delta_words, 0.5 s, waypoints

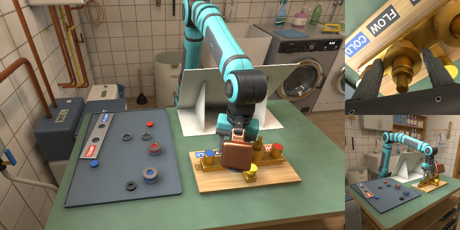R 183 481 483, 0 100 0, 96 0 -29, 59. Base. Camera 1392, 0 58 82, 100 0 0

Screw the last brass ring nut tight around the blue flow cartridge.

R up 1 tipaway 0 close 17 B500500500
